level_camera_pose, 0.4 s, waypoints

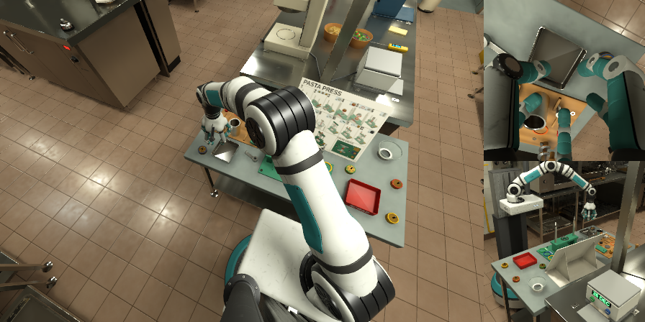R -112 728 520, 1 100 0, -58 1 82, 61, tips 0 -39 147, 37 -12 147, 23 31 147, -23 31 147, -37 -12 147. Base. Camera 889, 0 88 47, 100 0 0
R472682380501600500442501582061t500500500i500500500m500500500r500500500l500500500 B500500500

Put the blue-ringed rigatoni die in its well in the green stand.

R447708386500600500455500589061
